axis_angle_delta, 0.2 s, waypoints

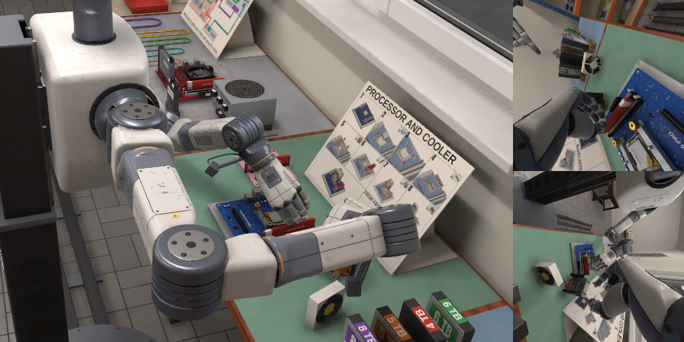R 417 -415 239, 56 32 -77, -50 87 0, 16, tips 15 25 124, 15 69 125, 7 43 74, -10 41 66, -21 39 59. L 439 -141 90, 54 0 -84, 4 100 3, 4, tips 15 -38 125, 21 -57 125, 4 -58 125, -12 -56 122, -27 -58 109. Camera -166 -1168 1008, 37 74 -56, 92 -39 8

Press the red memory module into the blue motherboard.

right gripper: 1.7; thumb: 0.0 0.0 0.0; index: 0.0 0.0 0.0; middle: 0.0 0.0 0.0; ring: 0.0 0.0 -0.1; little: 0.1 0.0 0.0
left position: 3.2 0.2 0.4; rotation: -0.47 0.67 0.58 2.6; gripper: 0.0; thumb: 0.0 -0.5 0.0; index: 0.0 0.5 0.0; middle: 0.0 0.4 0.1; ring: 0.0 0.5 0.0; little: 0.0 0.5 0.0
